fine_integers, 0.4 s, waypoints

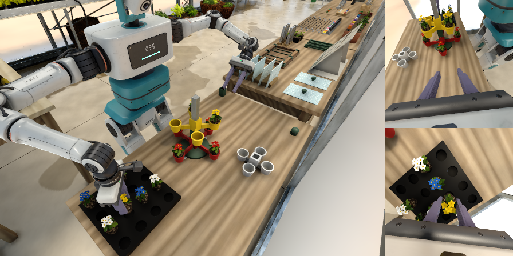R 415 -419 98, 1 0 -100, 70 -71 0, 42. L 360 334 175, 0 -71 -71, -100 0 0, 54. Base. Camera 787 -501 749, -46 56 -69, 77 64 0
41542,-41881,9755,-29080,-11877,-135,4226,35985,33439,17528,17614,-17588,7307,5399,0,0,0

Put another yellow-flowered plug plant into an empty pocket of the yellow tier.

42452,-32812,22017,-31000,-4883,-18,4034,35986,33446,17520,17615,-17590,7306,5399,-24,0,0
